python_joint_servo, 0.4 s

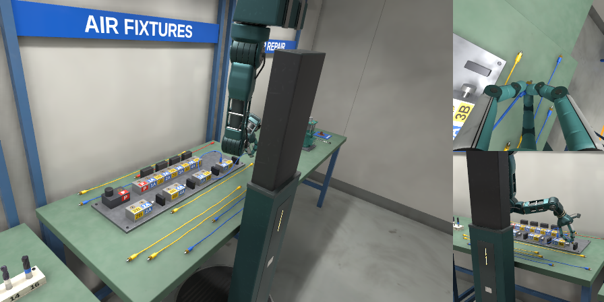R joints 74 -6 108 25 -71 93, 185 -359 111, -15 -47 -87, -99 2 16, 4, tips 0 -13 152, 3 2 147, -12 7 152. Torso joints 832. Base. Camera -463 875 730, 50 -76 -41, -80 -59 12
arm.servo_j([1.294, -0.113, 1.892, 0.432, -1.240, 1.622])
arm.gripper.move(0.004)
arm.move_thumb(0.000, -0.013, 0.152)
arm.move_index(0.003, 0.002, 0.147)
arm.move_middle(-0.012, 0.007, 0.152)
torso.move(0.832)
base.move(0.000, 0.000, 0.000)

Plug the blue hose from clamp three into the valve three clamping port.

arm.servo_j([1.147, 0.104, 1.628, 0.318, -1.211, 2.116])
arm.gripper.move(0.000)
arm.move_thumb(0.000, -0.007, 0.149)
arm.move_index(0.005, 0.003, 0.149)
arm.move_middle(-0.005, 0.003, 0.148)
